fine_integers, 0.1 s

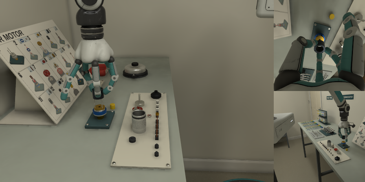R 548 379 954, 1 1 -100, -95 30 -1, 29, tips 0 -21 146, 90 -29 145, 13 19 146, -13 18 146, -91 -30 145. Camera 161 889 1212, 42 -82 -39, -90 -44 -3
54780,37916,95380,-18461,25231,68,2854,0,-2138,14625,9025,-2926,14495,1328,1880,14581,-1293,1832,14618,-9116,-2962,14453

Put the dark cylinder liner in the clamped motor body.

54819,37938,95056,-18463,25232,69,1370,0,-1343,14230,9076,-2959,14464,968,1353,14336,-938,1230,14336,-9083,-2939,14471
